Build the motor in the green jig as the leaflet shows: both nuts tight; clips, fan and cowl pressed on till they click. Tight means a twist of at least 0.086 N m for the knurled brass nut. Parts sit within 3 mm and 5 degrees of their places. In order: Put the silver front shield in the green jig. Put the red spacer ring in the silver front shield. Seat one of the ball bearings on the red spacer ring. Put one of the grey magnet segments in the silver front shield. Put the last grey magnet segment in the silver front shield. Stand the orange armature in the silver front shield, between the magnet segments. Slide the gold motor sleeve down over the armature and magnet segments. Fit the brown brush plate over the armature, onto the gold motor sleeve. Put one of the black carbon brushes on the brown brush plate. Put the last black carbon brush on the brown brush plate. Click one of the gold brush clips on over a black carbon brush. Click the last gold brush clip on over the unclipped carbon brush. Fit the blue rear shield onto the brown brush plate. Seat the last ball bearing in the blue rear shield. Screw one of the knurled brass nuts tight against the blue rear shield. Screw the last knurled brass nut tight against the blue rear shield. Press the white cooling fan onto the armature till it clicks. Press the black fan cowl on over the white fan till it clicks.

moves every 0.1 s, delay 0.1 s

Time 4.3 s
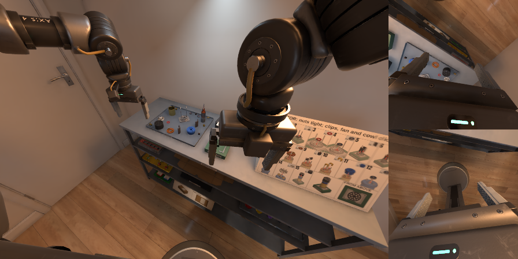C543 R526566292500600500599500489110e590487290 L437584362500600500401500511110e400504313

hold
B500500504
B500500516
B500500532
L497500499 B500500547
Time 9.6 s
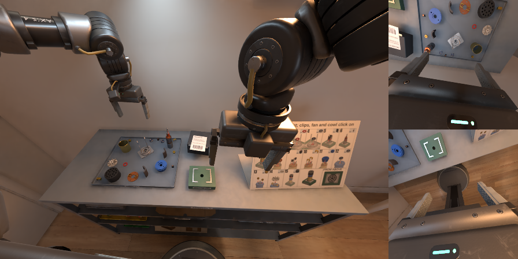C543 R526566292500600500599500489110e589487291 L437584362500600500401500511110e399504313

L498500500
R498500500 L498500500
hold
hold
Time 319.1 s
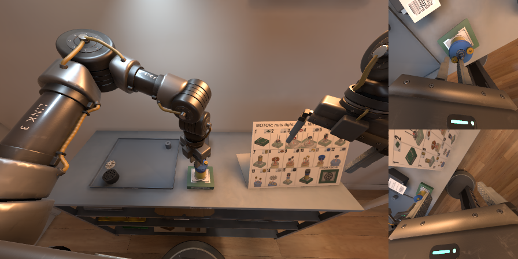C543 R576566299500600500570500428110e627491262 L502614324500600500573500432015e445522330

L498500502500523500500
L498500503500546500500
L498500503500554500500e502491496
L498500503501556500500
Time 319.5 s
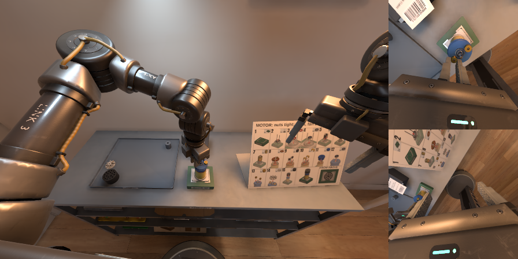C543 R576566299500600500570500428110e627491262 L502614324500600500547500412013e445523331

L499500503501556500500
L500500503500554501500
L500500503500554501500
L500500502500550500500e504492496
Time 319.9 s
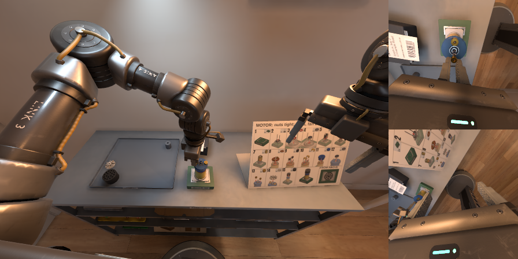C543 R576566299500600500570500428110e627491262 L502614325500600500469500405013e446519329

L501500502500545500500
L501500501500537500500
L500500501500529500500
L500500500500521500500
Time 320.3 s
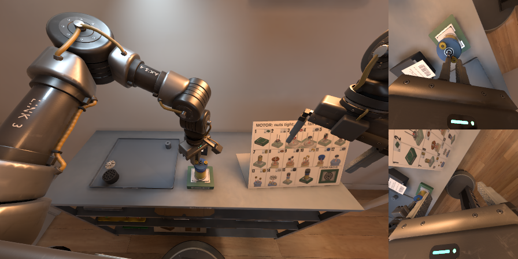C543 R576566299500600500570500428110e627491262 L502614326500600500421500439013e447516328

L500500500500511500510
L499500499500484500507
L497500498500457500500
L497500497500443500500e496506503
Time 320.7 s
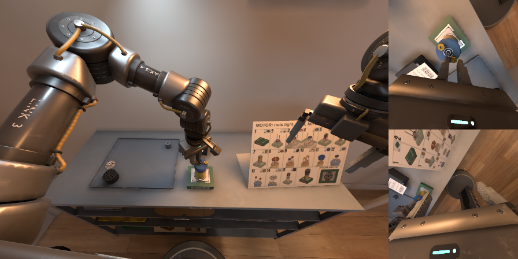C543 R576566299500600500570500428110e627491262 L502614326500600500423500436020e447516328

L498500498500442500500
L500499498500441500500
L500500497500441500500
L500500497500441500500
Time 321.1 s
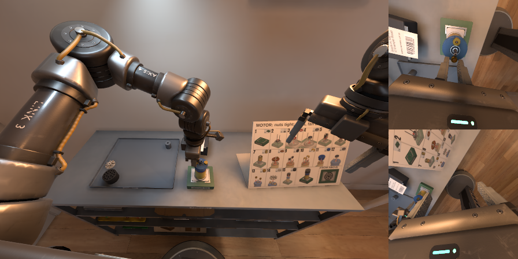C543 R576566299500600500570500428110e627491262 L501614325500600500497500400020e445519329

L501500497500442500500e501506502
L502500497500441500500
L502500497500448500480
L500500499500484500500
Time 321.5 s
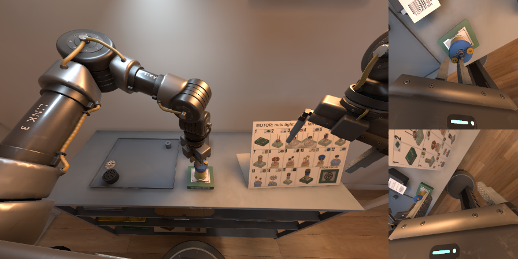C543 R576566299500600500570500428110e627491262 L502614324500600500566500425020e445522331

L499500501500523500500
L497500503500547500500e502491496
L497500503500554500500
L498500503500555500500
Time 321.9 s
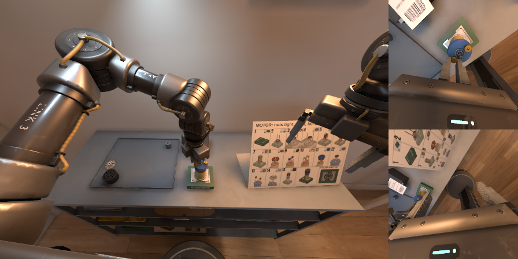C543 R576566299500600500570500428110e627491262 L502614324500600500546500411013e445522331

L499500503500556500500
L499500503500555500500
L500500503500552500500
L500500502500549500500e506491495
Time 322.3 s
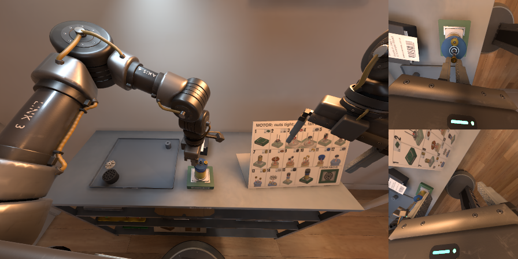C543 R576566299500600500570500428110e627491262 L501614325500600500469500405013e445519329

L501500502500545500500
L500500501500538500500
L500500501500530500500
L500500500500522500500
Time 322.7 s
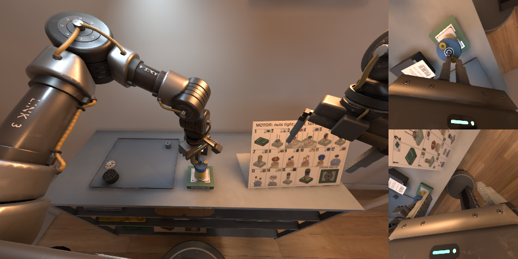C543 R576566299500600500570500428110e627491262 L502614326500600500421500439013e447516328

L500500500500515501500
L499500500
hold
L499500500500501500500
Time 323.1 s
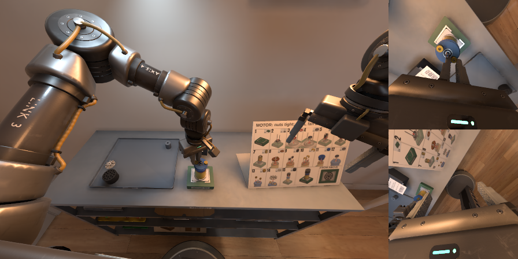C543 R576566299500600500570500428110e627491262 L502614326500600500411500454013e447515327

hold
hold
L499500500500500500510
L499500500500500500507
hold
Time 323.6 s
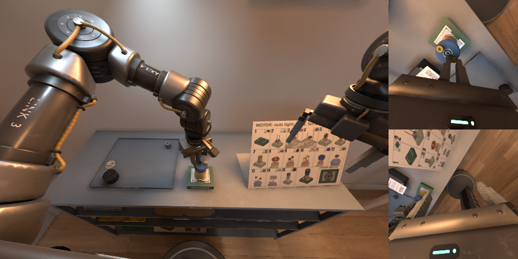C543 R576566299500600500570500428110e627491262 L502614326500600500411500455013e447515327

hold
L499500499500497500500
L499500499500481500500
L499500499500464500500
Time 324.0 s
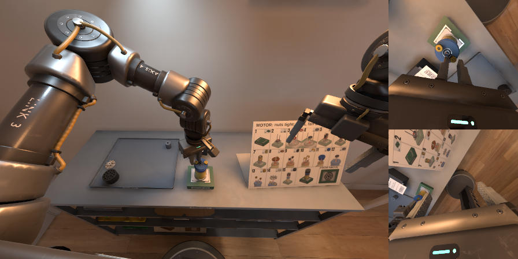C543 R576566299500600500570500428110e627491262 L502614326500600500411500454020e447515327

L499500498500456500500
L498500498500453500500
L499500498500453500500
L499500498500456500500e500503501
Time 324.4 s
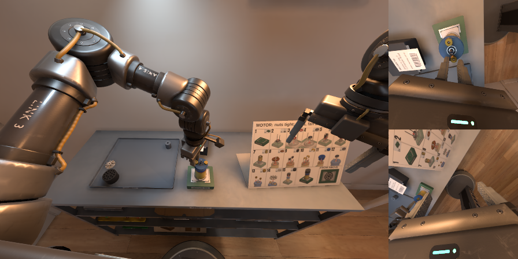C543 R576566299500600500570500428110e627491262 L501614325500600500452500413020e446518329

L500500499500473500500
L500499500500489500480
hold
hold
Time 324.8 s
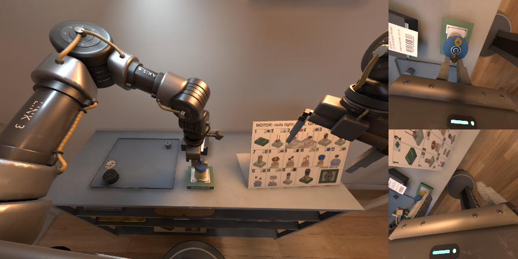C543 R576566299500600500570500428110e627491262 L501614325500600500492500400014e445519329

L500500500
L500500500500502500500
L500500500500506500500
L500500501500510500500
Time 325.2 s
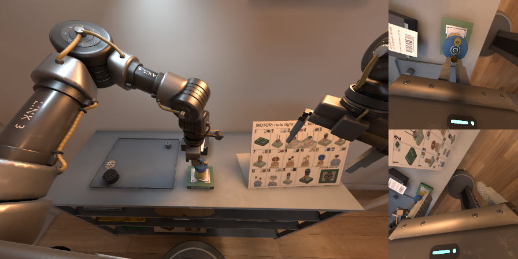C543 R576566299500600500570500428110e627491262 L501614325500600500491500400013e445519329

L500500501500512500500
L500500501500513500500
L500500501500513500500
L500500501500513500500
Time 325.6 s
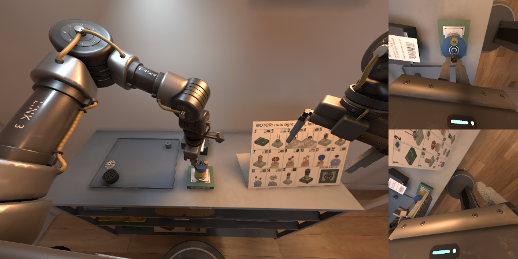C543 R576566299500600500570500428110e627491262 L501614325500600500473500404013e446519329

L500500501501513500500
L500500500501513500500
L500500500500513500500
L500500500500513500500
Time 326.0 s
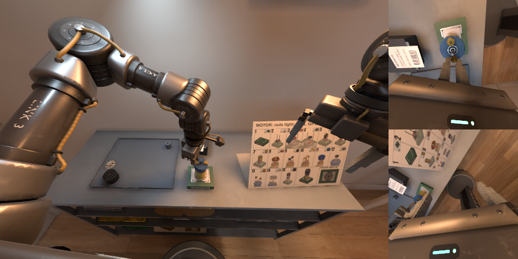C543 R576566299500600500570500428110e627491262 L502614326500600500456500410013e446518329

L500500500500513500500
L500500500500513500500
L500500500500514500500
L500500500500514500500
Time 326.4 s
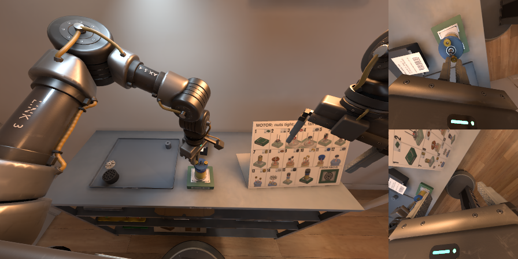C543 R576566299500600500570500428110e627491262 L502614326500600500440500420013e446517328

L500500500500513500500
L500500500500512500500
L500500499500508500500
hold
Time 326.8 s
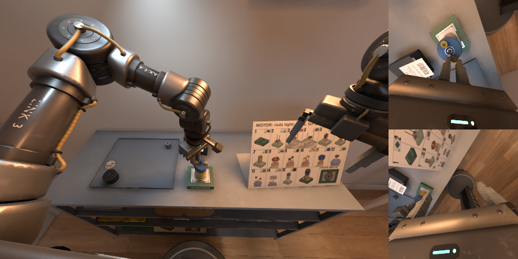C543 R576566299500600500570500428110e627491262 L502614326500600500427500432013e446517328

L499500499
hold
L499500499500500500510
L499500499500500500507
hold
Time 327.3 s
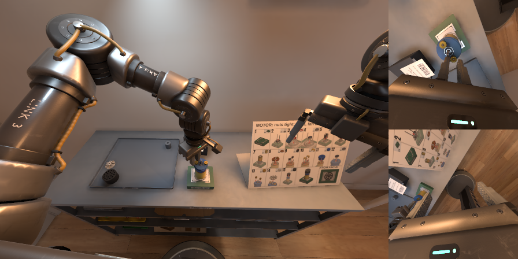C543 R576566299500600500570500428110e627491262 L502614326500600500426500433018e446517328

hold
L500500501500496501500
L500500500500477500500
L499500498500456500500e498504502
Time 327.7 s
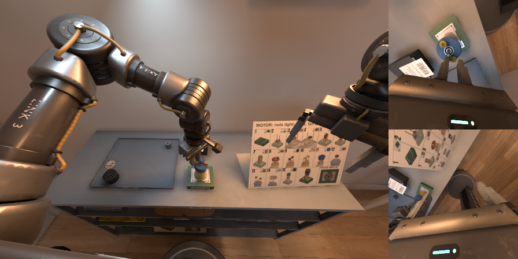C543 R576566299500600500570500428110e627491262 L502614326500600500430500429020e447517328

L498500497500444500500
L499499497500446500500
L500500498500465500500
L500500499500487500480
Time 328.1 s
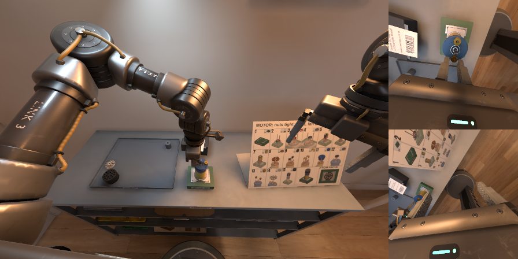C543 R576566299500600500570500428110e627491262 L501614325500600500495500400020e446519329

L500500500
hold
hold
L500500500500501500500
L500500501500505500500
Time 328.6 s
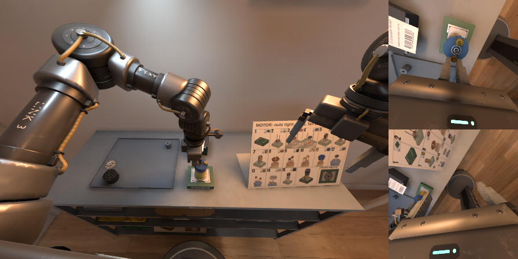C543 R576566299500600500570500428110e627491262 L501614325500600500500500400013e445520330

L500500501500510500500
L500500501500513500500
L500500501500513500500
L500500501500513500500
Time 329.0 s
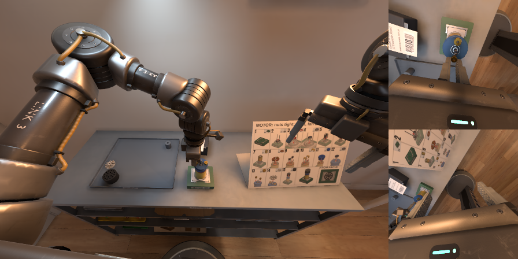C543 R576566299500600500570500428110e627491262 L501614325500600500491500400013e445520330

L500500501500513500500
L500500500500514500500
L500500500500513500500
L501500500500513500500e501495498
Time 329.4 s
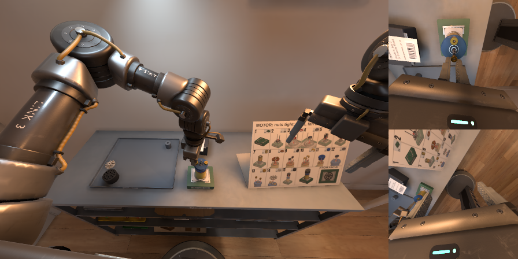C543 R576566299500600500570500428110e627491262 L501614325500600500471500404013e446519329

L501500500500513500500
L501500500500514500500
L501500500500514500500
L501500499500513500500
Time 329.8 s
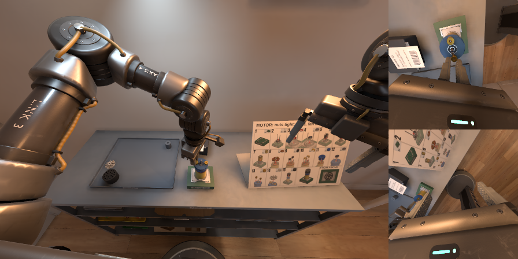C543 R576565299500600500570500428110e627491262 L501614326500600500453500412013e446518329

L501500499499513499500
L501500499499513499500
L502500499500513500500
L502500499500513500500
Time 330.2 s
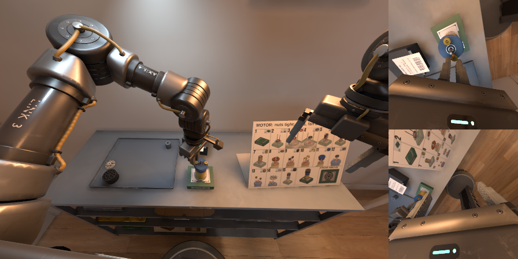C543 R576565299500600500570500428110e627491262 L501614326500600500438500422013e446517328

L502500499500512500500
L501500499499508500500
hold
hold
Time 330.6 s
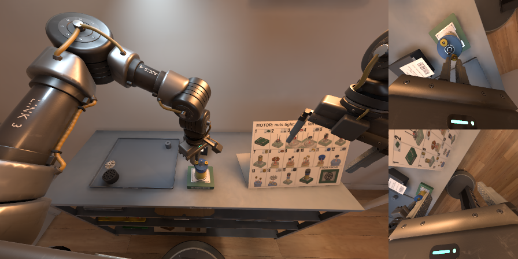C543 R576565299500600500570500428110e627491262 L502614326500600501426500432012e447516328

hold
L501500498500500500510
hold
hold
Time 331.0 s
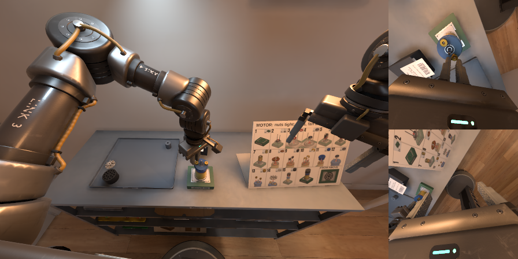C543 R576565299500600500570500428110e627491262 L502614326500600501426500433020e447516328

hold
hold
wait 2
L500501499499479499500
L501502498499458499500
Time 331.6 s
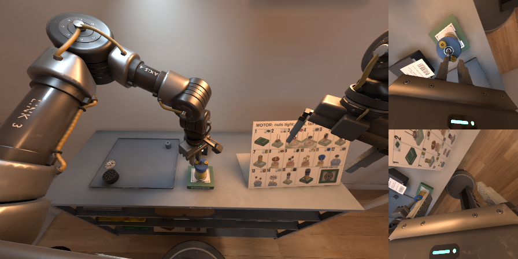C543 R576565299500600500570500428110e627491262 L502614326500600500426500433022e447516328

L501503497500447500500e500507503
L501503497500443500500
L501502497500441500500
L501500498500445500500
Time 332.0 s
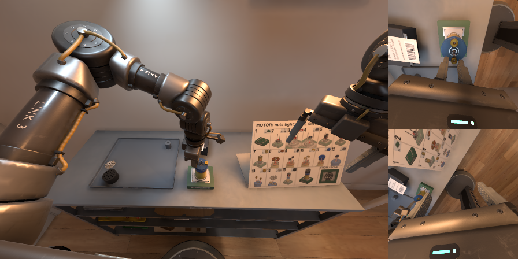C543 R576565299500600500570500428110e627491262 L502615325500600500486500401022e446520329

L500499499500465500500
L500500499500486500478
hold
hold
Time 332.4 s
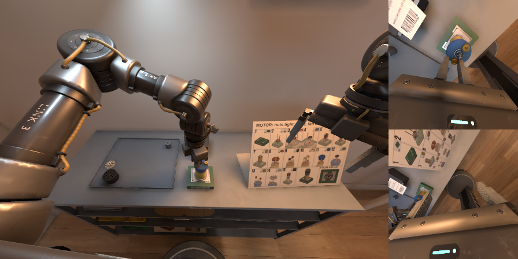C543 R576565299500600500570500428110e627491262 L502615324501600500538500408022e446522330

hold
L500500500500501500500
L500500500500505500500
L500500501500509500500
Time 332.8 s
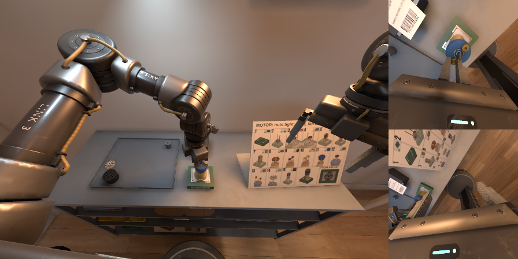C543 R576565299500600500570500428110e627491262 L502615324501600500537500407013e446522331

L499500501500511500500
L499500500500511500500
L500500500500511500500
L500500500500511500500
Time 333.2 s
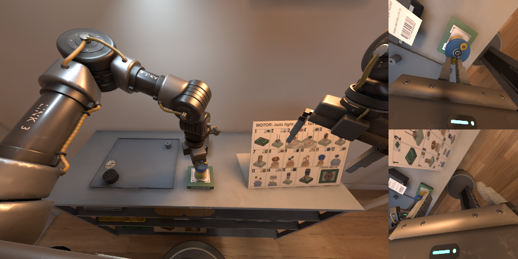C543 R576565299500600500570500428110e627491262 L502615324501600500523500403014e446522330

L500500500500511500500
L500500500500511500500e501495498
L500500500500511500500
L500500500500511500500
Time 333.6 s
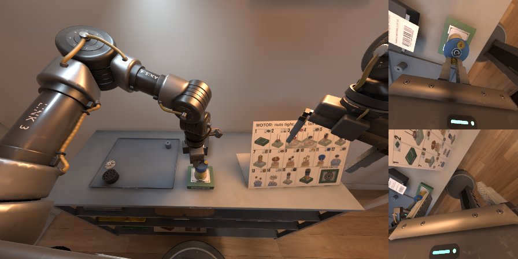C543 R576565299500600500570500428110e627491262 L502615325500600500509500400013e446521330

L500500500500511500500
L500500500500511500500
L500500500500511500500
L500500500500511500500
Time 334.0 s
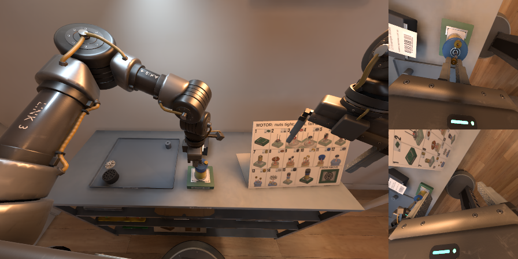C543 R576565299500600500570500428110e627491262 L502615325500600500492500400013e446520330

L500500500500511500500
L500500500500511500500
L500500500500511500500
L500500500500511500500
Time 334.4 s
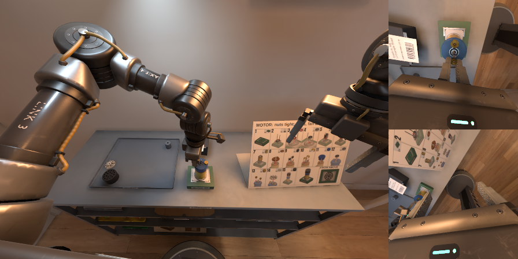C543 R576565299500600500570500428110e627491262 L502615325500600500477500403013e446520329

L500500500500512500500
L500500500500511500500
L500500500500507500500
hold
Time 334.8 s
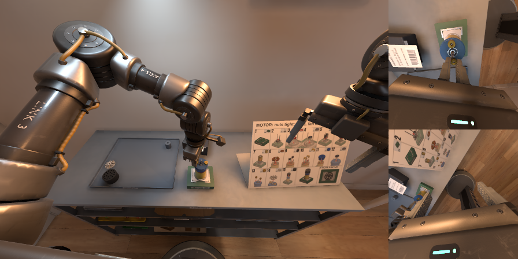C543 R576565299500600500570500428110e627491262 L502615325500600500462500407013e447519329

hold
L499500500500500500510
L499500500500500500509
hold
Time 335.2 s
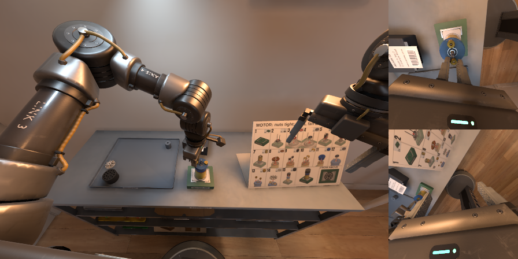C543 R576565299500600500570500428110e627491262 L502615325500600500461500408023e447519329

hold
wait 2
L500495500
L500489500
L496485501500499500500
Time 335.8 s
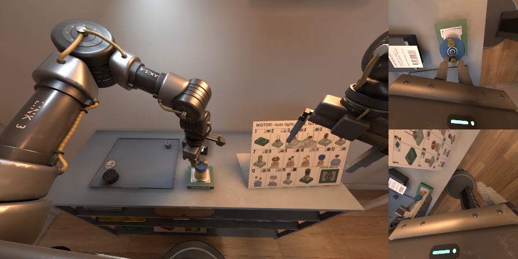C543 R576565299500600500570500428110e627491261 L502614325500600500461500408022e446519329

L490485501500498500500
L478491503500496500500
L465498505500494500538
L455503508500491500500e457500500
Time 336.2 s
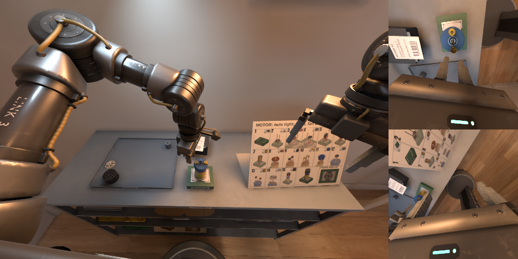C543 R576565299500600500570500428110e627491262 L496609326500600500465500406022e441515328

L449506509500490500500e452502498
L446508508499490500500e449504495
L446509508500490500500e449508493
L448509508500490500500
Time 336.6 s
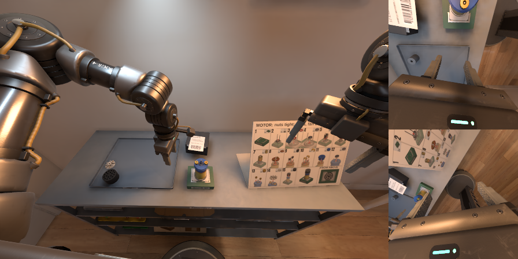C543 R576566299500600500570500428110e627491262 L475612330501600500479500402060e421516327

L448509508500490501500
L447510508500489501500
L447511508500490500500
L447512508500490500500e456512481
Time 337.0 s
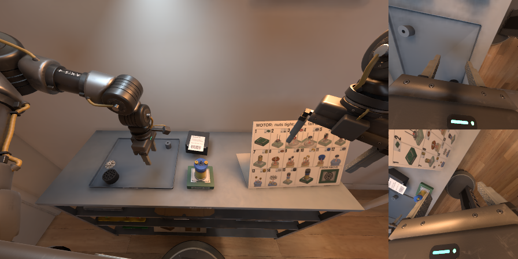C543 R576565299500600500570500428110e627491262 L453616333501600500494500400060e400521323

L448512508500490501500e460511480
L449513508500490501500e462513479
L448514508500490500500e463515477
L449514508500490500500
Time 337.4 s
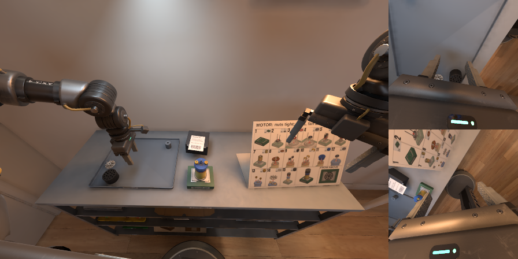C543 R576565299500600500570500428110e627491262 L431622337500600499508499400060e382526314

L449515508500490501500
L449517508500490501500
L450518508500490500500
L454519507501491500500
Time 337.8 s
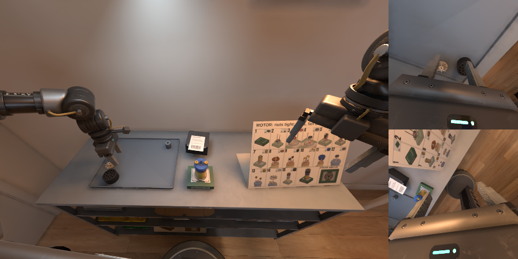C543 R576565299500600500570500428110e627491262 L410628340501600499522499403060e369533305

L460519506501492501500e484520486
L470518505500494501500
L482515503500496501500
L491510502
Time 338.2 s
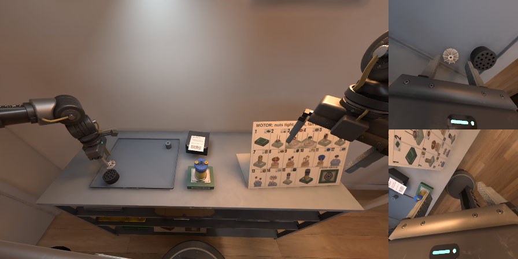C543 R576566299500600500570500428110e627491262 L395636343501600499532499405060e362541299

L497506500
hold
hold
hold
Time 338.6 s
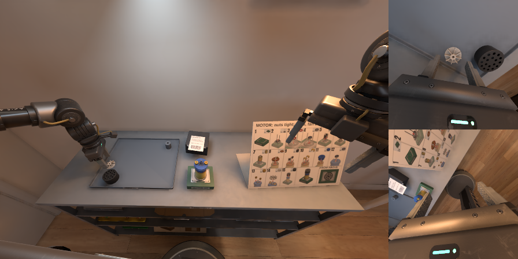C543 R576566299500600500570500428110e627491262 L393639343500600500533500406060e361543298

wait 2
L500502501
L500505501
L501510501500501500500
L501513500500502500500e499513501
